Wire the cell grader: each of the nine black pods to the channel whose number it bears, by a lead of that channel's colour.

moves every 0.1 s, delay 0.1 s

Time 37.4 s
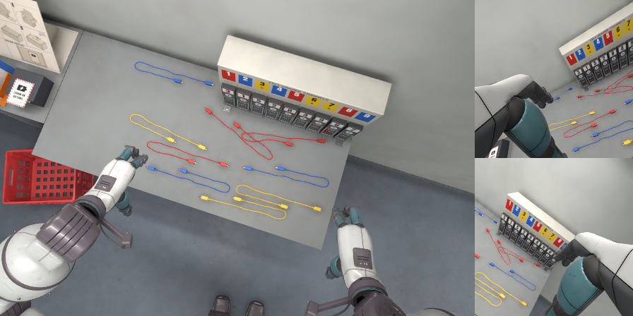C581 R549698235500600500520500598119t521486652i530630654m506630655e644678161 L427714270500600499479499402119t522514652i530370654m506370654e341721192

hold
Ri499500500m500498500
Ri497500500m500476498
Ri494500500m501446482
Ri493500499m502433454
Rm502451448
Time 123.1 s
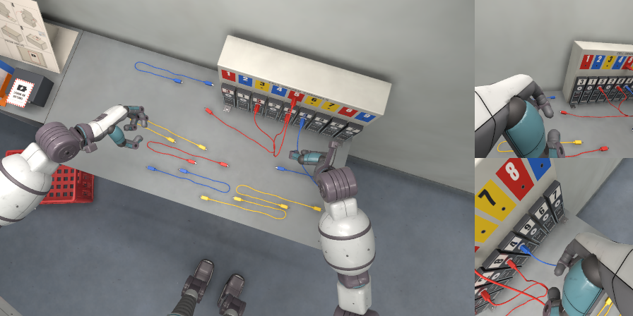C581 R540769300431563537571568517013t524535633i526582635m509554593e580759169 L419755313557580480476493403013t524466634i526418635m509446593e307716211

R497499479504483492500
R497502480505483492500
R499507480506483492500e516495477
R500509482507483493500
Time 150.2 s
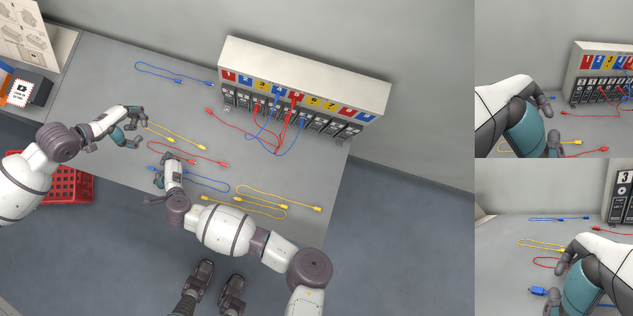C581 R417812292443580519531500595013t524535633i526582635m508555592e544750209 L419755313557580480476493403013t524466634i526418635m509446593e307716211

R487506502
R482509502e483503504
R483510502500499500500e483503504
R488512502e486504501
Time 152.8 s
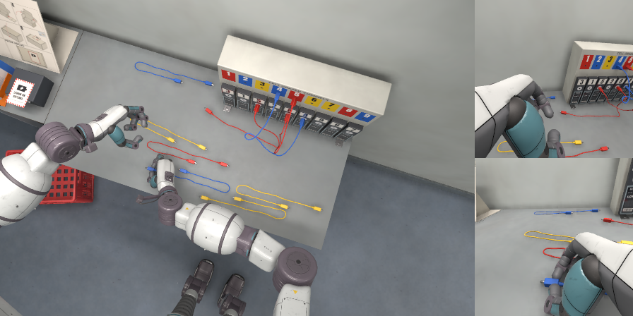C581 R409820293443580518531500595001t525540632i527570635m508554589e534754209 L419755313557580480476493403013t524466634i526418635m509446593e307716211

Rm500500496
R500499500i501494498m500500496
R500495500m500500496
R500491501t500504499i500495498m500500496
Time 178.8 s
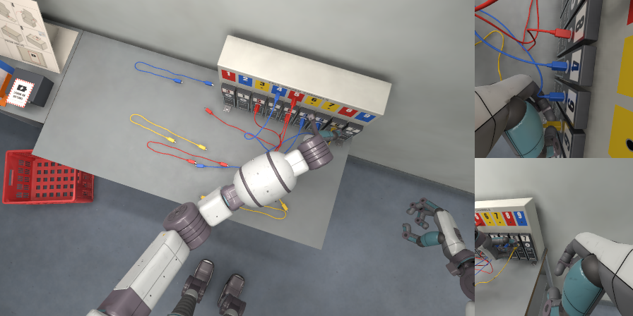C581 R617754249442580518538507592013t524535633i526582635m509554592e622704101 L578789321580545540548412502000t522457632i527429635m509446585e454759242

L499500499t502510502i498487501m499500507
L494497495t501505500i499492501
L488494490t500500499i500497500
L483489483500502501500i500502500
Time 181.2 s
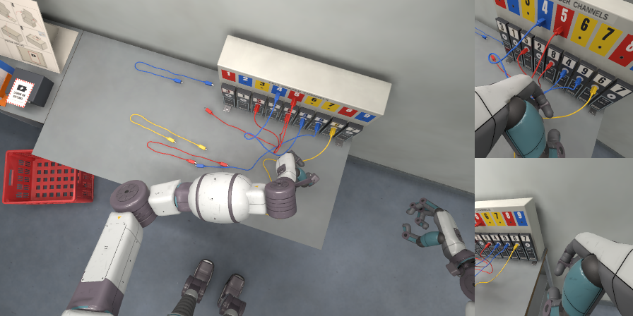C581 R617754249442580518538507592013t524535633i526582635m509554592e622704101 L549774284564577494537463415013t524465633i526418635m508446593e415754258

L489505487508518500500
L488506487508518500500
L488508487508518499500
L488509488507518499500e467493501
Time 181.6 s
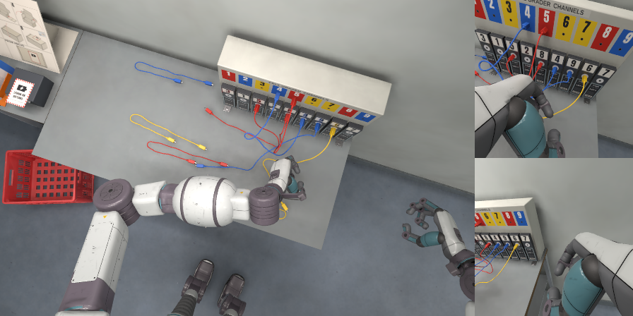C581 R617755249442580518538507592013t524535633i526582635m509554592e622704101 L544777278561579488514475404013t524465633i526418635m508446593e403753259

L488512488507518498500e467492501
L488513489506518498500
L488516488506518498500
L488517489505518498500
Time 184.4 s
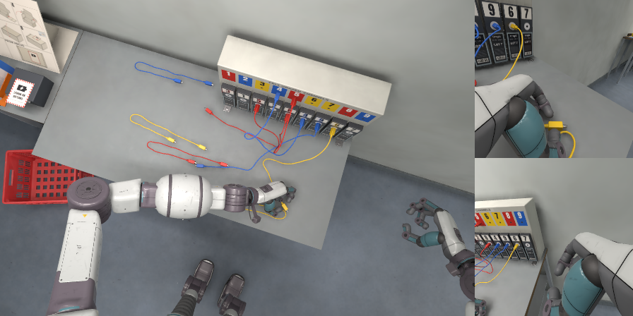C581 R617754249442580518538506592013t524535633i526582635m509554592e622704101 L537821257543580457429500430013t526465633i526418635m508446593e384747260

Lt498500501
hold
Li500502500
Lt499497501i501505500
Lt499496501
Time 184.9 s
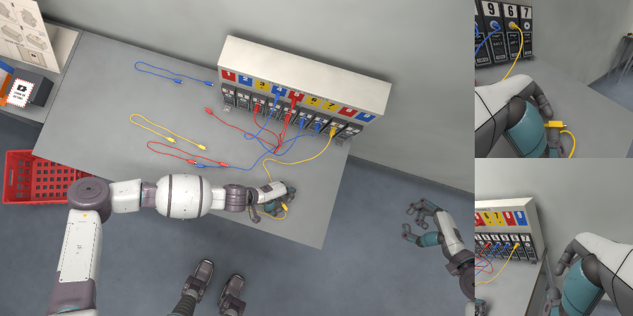C581 R617755248442580518538507592013t524535633i526582635m509554592e622704101 L537821257542580457429500430012t525465632i526418635m508446593e384747260

Lt499501501i501505500
Li500505500
Li500505500
Li500505500
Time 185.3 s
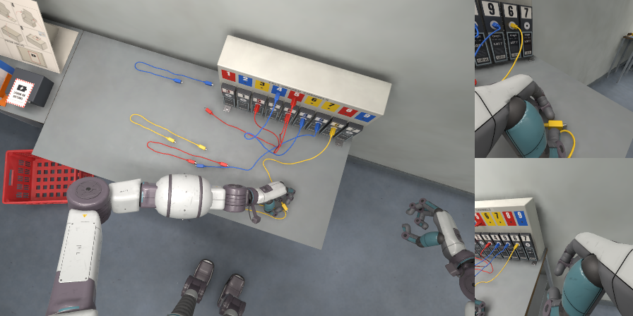C581 R617754248442580518538507592013t524535633i526582635m509554592e622704101 L537821257542580457429500430009t525464632i527425635m508446593e384747260

Li501505500
Li501505500
Lt499500501i500501500
Lt499497500i500502498m500500498
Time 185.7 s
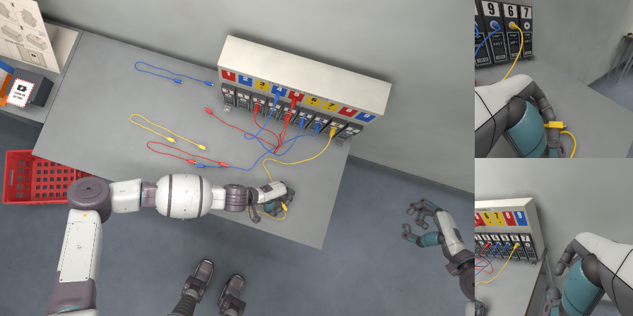C581 R617754248442580518538507592013t524535633i526582635m509554592e622704101 L537821257542580457429500430007t526465632i527430636m508446593e384747260

Lt499494499i500504497m501501496
Lt499494499
Lt499495499i501504499m500500496
Lt499495499i501504499m500500496
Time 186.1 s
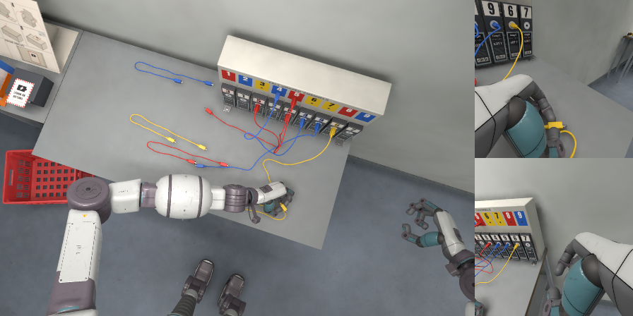C581 R617754248442580518538507592013t524535633i526582635m509554592e622704101 L537821257542580457429500430003t526463632i528432634m509447590e384747260

Li501505499m500500496
Lt499494499m500500496
Li501505498m500500496
L501503500t499493499i501505498m500500496
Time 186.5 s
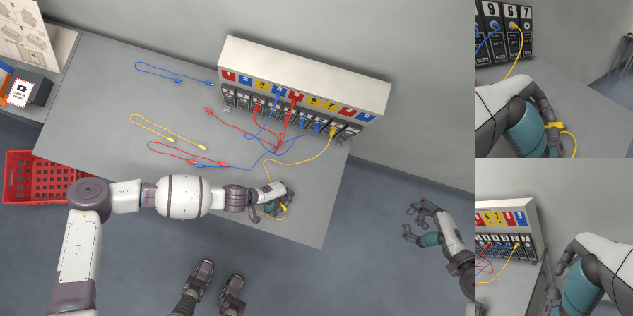C581 R617754248442580518538506592013t524535633i526582635m509554592e622704101 L537821257542580457429500430002t526462632i528433635m509446585e384747260

L501499500i501506497m500500496
L501495500m500499497e500497503
L501491500e499495504
L500488500
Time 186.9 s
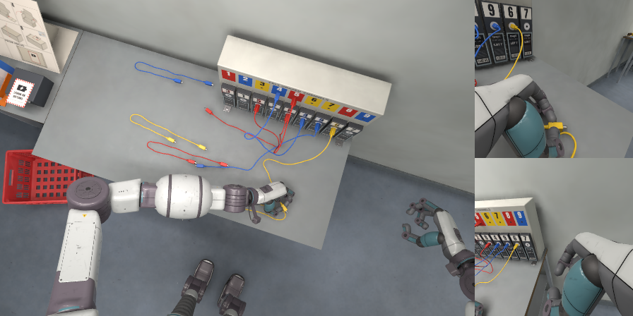C581 R617755249442580518538507592013t524535633i526582635m509554592e622704101 L537820257542580457429500430001t525461633i528433636m509446580e384747260

L500484500t500493498m500499499
L500484500
L500490500
hold
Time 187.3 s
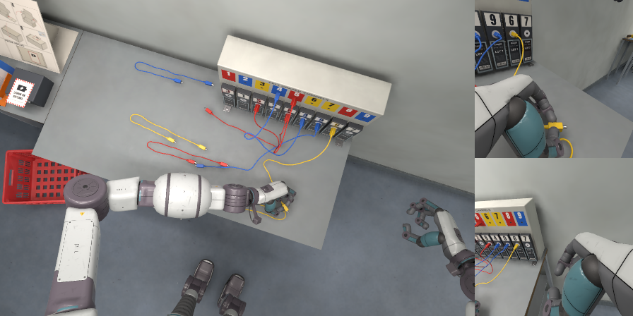C581 R617754249442580518538506592013t524535633i526582635m509554592e622704101 L537814257543580458429500429002t525461633i528433636m509445579e383744262

hold
hold
hold
hold
L500500500
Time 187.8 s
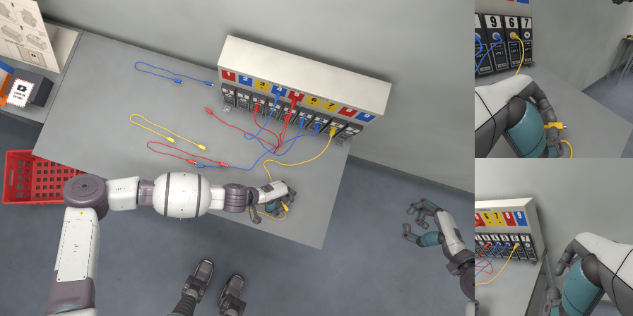C581 R617754249442580518538507592013t524535633i526582635m509554592e622704101 L537813257542580457429500430002t525461633i528433636m509444579e383744262

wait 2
L499492501499498499500t501489495i502511494m500500501
L499484503498495499500t502484493i503516491
L499479506498492498500t502483492i503517490
L499480509497489497500t501482492
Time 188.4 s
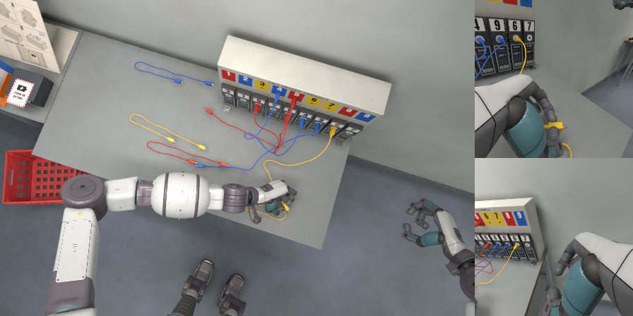C581 R617754249442580518538507592013t524535633i526582635m509554592e622704101 L537810257545579458431500427001t525461633i529433636m509444580e381744261

L498481513497485496500i504517489m500500499
L498481515497483495500e490520480
L497482516497482494500i504518489
L497483517497482494500
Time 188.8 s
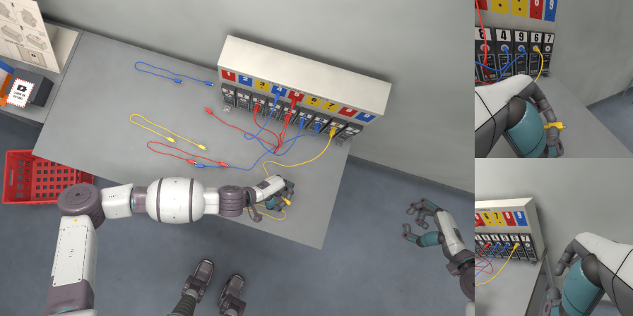C581 R617754249442580518538507592013t524535633i526582635m509554592e622704101 L537801263556574464447499415001t525460633i527433636m509444579e377751254

L497487516498482494500
L498487516498481494500
L498488515499481495500
L498488515499481495500e508524475
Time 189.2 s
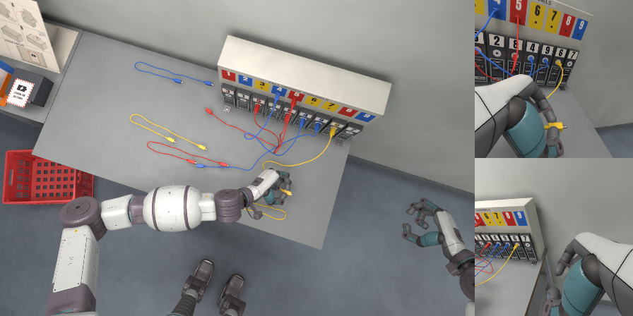C581 R617754249442580518538507592013t524535633i526582635m509554592e622704101 L536794271570568478471499404001t525460634i527433637m509445579e375761244

L498488514500481495500e511523476
L498488514500481496500e515523476
L499489513500481497500e520524476
L500488513501480497500e523522478
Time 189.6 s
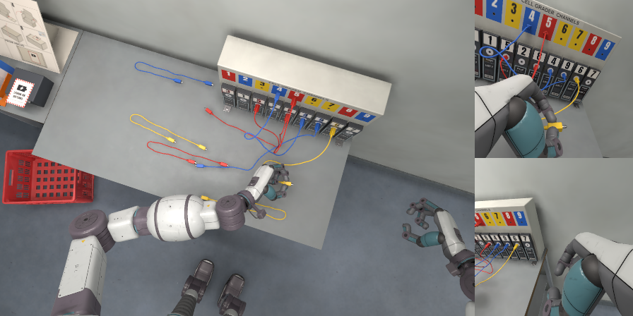C581 R617754249442580518538507592013t524535633i526582635m509554592e622704101 L535788278578563497497498400001t523460633i527433637m509445579e379770234

L500488513501480498500
L500487513501480498500
L501488513501481499500
L501488513501480500500e536513489
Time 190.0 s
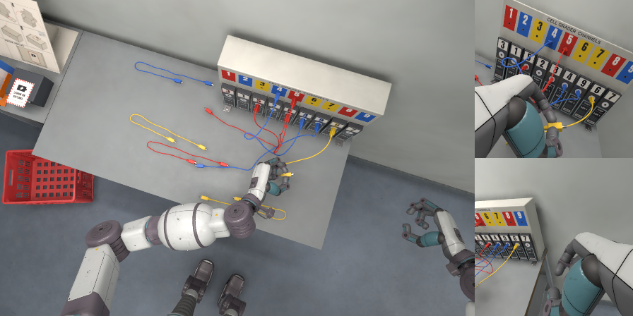C581 R617754249442580518538506592013t524535633i526582635m509554592e622704101 L535783285578560519525498403001t523460633i527433637m509445579e389778226

L502487513500480501500
L503486513500480501500
L504485514500481502500
L504486514499481503500e547500500
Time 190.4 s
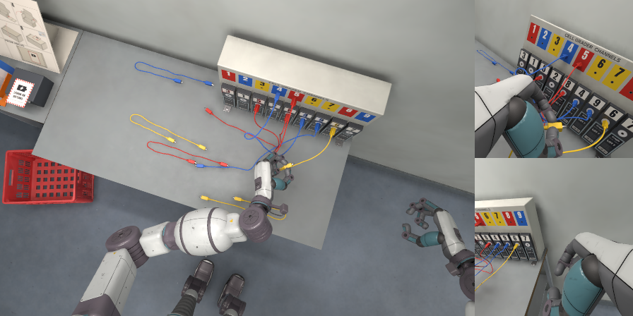C581 R617754249442580518538507592013t524535633i526582635m509554592e622704101 L534777291569560540551498414001t523460633i527433637m509445579e405783222

L505486514498481503500e549496503
L507485515497480503500e551493504
L508485516497481504500
L509485516496481505500
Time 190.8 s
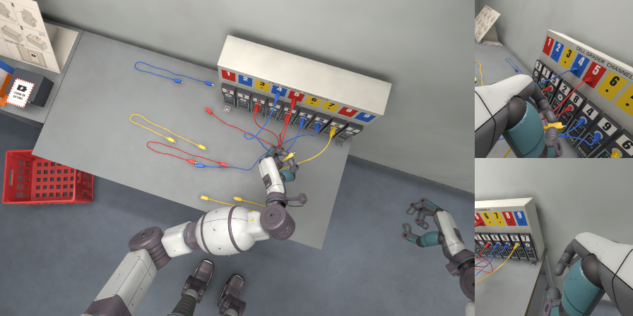C581 R617754249442580518538507592013t524535633i526582635m509554592e622704101 L535771299554563555573498431001t523460633i527433637m509445579e424782223

L510487516495481504500
L512486517495482504500e551478512
L513486519495482504500e545469524
L513486521494482504500e548467519
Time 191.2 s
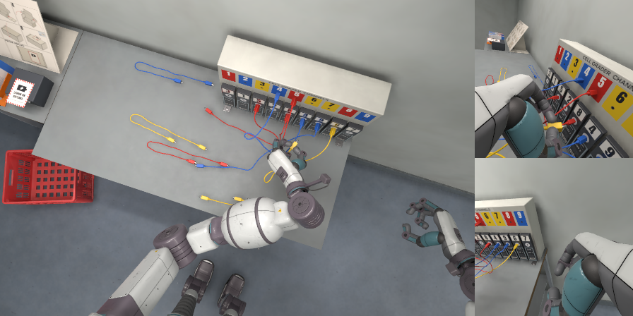C581 R617754249442580518538507592013t524535633i526582635m509554592e622704101 L538766306534569563588499453001t523460633i527433637m509445579e445775226

L514487524493482503500e558471499
L515489525493483502500e563472487
L516492525494486502500e554468494
L516494526496490501500e539465507
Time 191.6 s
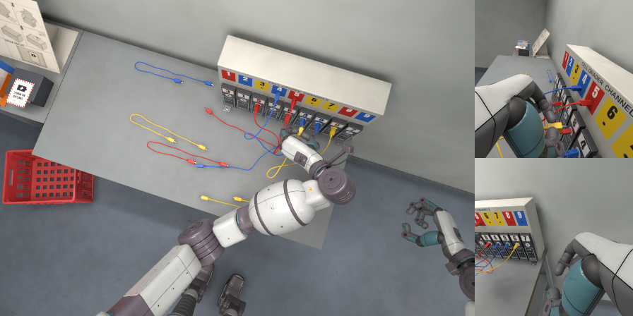C581 R617755249442580518538507592013t524535633i526582635m509554592e622704101 L542761316515577563598499478001t523460633i527433637m509445579e468762228

L512496526498495500500e520470516
L507498523e506478519
L503499513t504483492i504518487e500489513
L501499504e499497505
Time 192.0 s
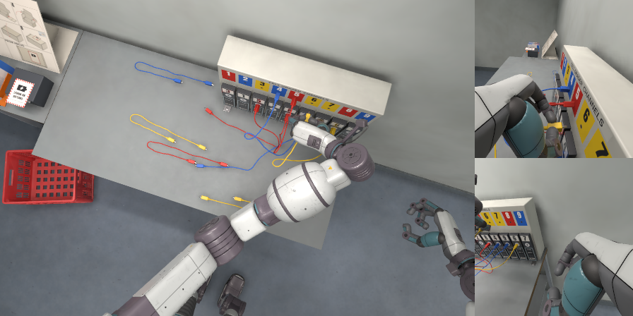C581 R617755249442580518538507592013t524535633i526582635m509554592e622704101 L548759327507579560599500488001t523460633i527433637m509445579e479749233

Le499501501
hold
L500500500500500500500
hold
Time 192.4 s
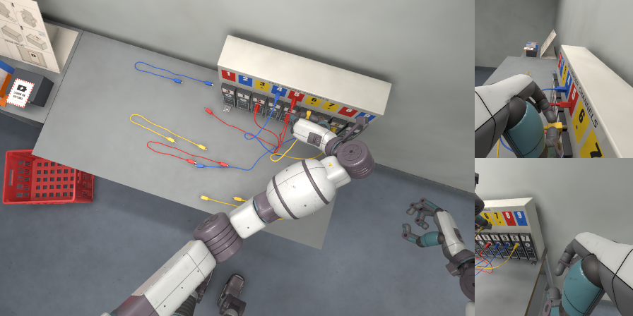C581 R617754248442580518538507592013t524535633i526582635m509554592e622704101 L548759327508579561599500487001t523460633i528433637m509445579e479749234

hold
hold
hold
hold
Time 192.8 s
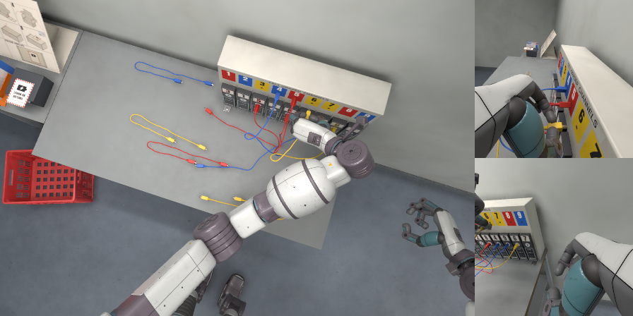C581 R617754249442580518538507592013t524535633i526582635m509554592e622704101 L548759328508579560599500487001t523460633i528433637m509445579e479749234

hold
hold
hold
hold
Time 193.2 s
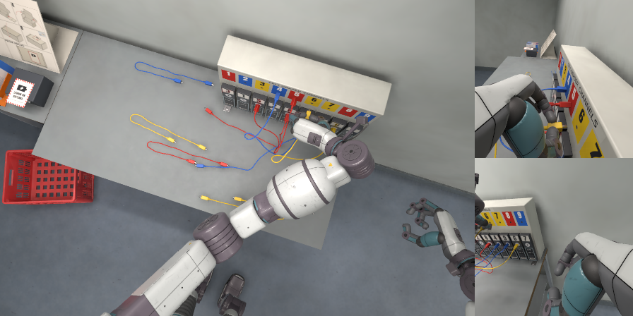C581 R617754249442580518538507592013t524535633i526582635m509554592e622704101 L548759328508579561599500487001t523460633i528433637m509445579e479749234

hold
hold
L501498502495502502500
L502497504490503503500e510489503
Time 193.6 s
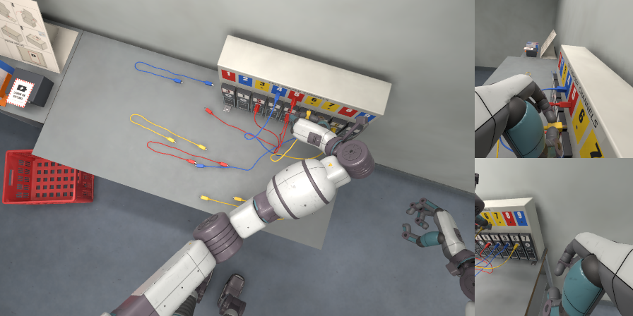C581 R617754249442580518538507592013t524535633i526582635m509554592e622704101 L548759328508579561599500487001t523460633i528433637m509445579e479749234

L503497507492503502500t505483493e509488504
L504500508497501501500e504490507
L503499508e500491509
L502499506e498493509
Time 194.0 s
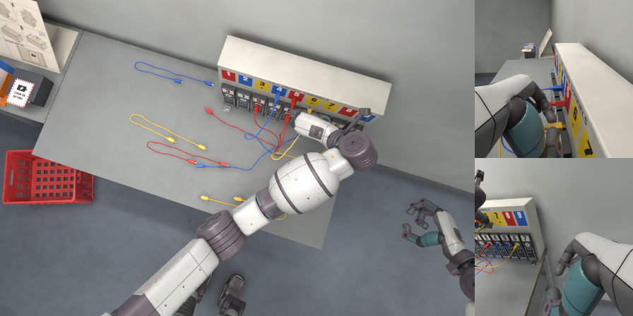C581 R617755249442580518538507592013t524535633i526582635m509554592e622704101 L549759330507585552599501484001t523460633i528433637m509445579e481744236

L501499505e497494508
L501501505e498494508
L502499506e498493508
L502500506e499493507
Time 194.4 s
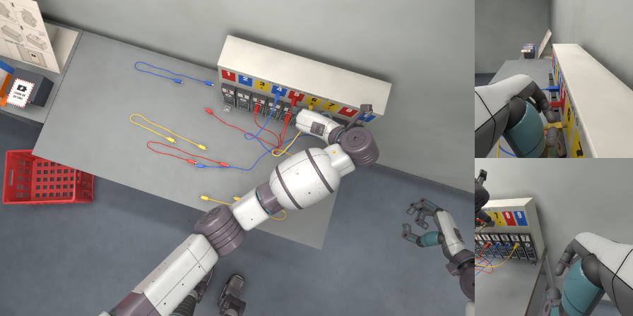C581 R617754249442580518538507592013t524535633i526582635m509554592e622704101 L550759332507585553599502484001t523460633i528433636m509445579e481741240

L501500505
hold
hold
hold
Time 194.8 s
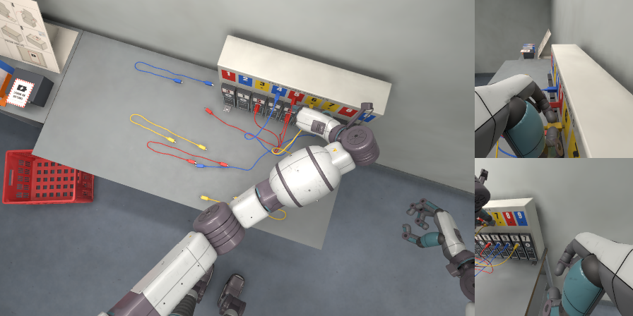C581 R617754248442580518538506592013t524535633i526582635m509554592e622704101 L550758333507585553599502484001t523460633i528433636m509445579e480740242

hold
hold
hold
hold
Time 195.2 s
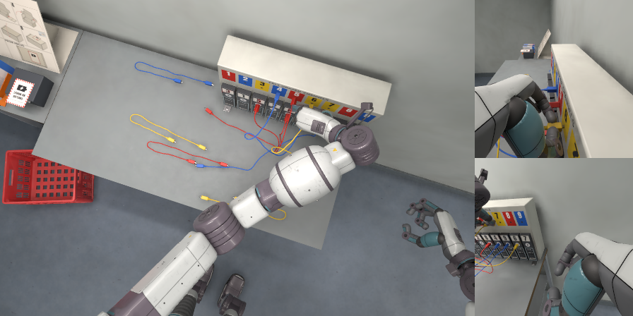C581 R617754248442580518538506592013t524535633i526582635m509554592e622704101 L550758333507585553599501484001t523460633i528433636m509445579e480740242

hold
hold
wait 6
L500501502501501500500t506475488i505524482
L500502501503501499500t507471484i507527478e492503504
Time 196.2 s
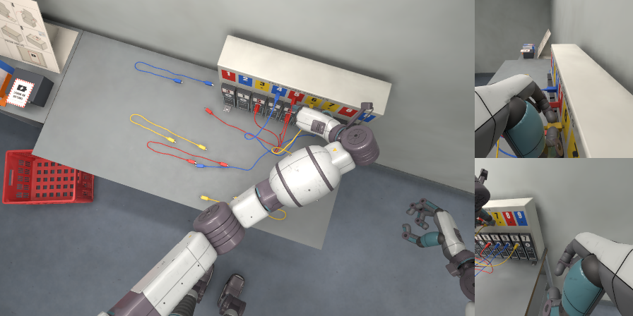C581 R617754248442580518538506592013t524535633i526582635m509554592e622704101 L550758333507585553599501484001t523460633i528433636m509445579e480740242

L500503501504501499500t507470484i507528478e490504506
L500502502504501499500
Le494500505
L501501504
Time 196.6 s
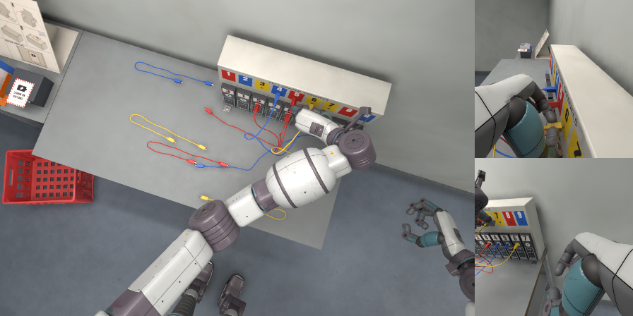C581 R617755248442580518538507592013t524535633i526582635m509554592e622704101 L550759333509581557598501482001t524460634i527433637m509445579e477742243

L501501506e498492508
L502502507e498492508
L502501509e499491508
L502501508e500491507
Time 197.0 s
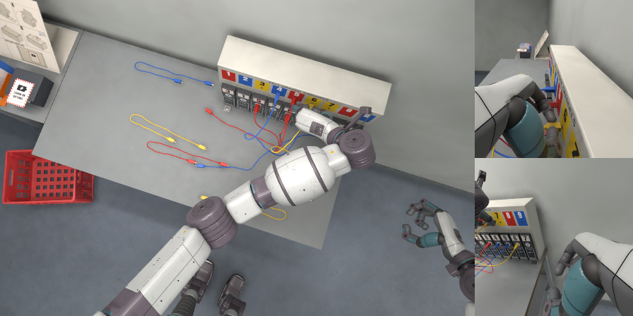C581 R617754248442580518538506592013t524535633i526582635m509554592e622704101 L550758334509581557598501482001t523460634i527433637m509445579e475740246

L502501507e499491507
L502501507e500492506
Le500495504
hold
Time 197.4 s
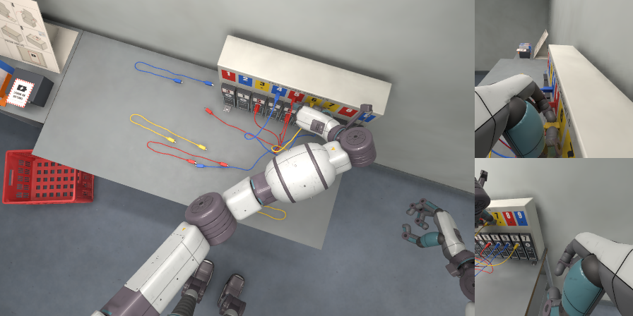C581 R617754248442580518538506592013t524535633i526582635m509554592e622704101 L551758335509581557598501482001t523460634i527433637m509445579e475737248

hold
hold
L500501503t504484493i504516489
L500501502t500501500i500501500e497496504
L500501501i500499500e496494506
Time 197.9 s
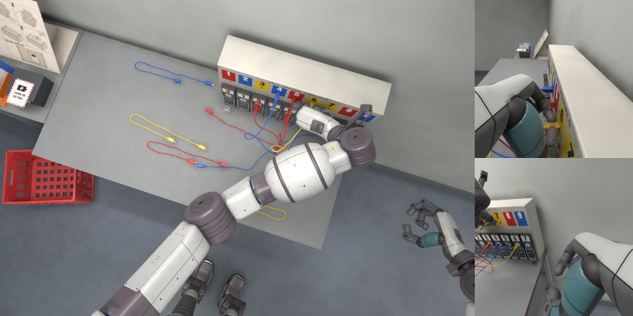C581 R617754248442580518538506592013t524535633i526582635m509554592e622704101 L551758335510581558598501482001t523460634i527433637m509445579e474737249

Lt500501500e497495506
L500501501t501501500i500499500
R499501500 L500500499i500499500
R491501500 L498494494t500505500i499495500m500500501e508516482
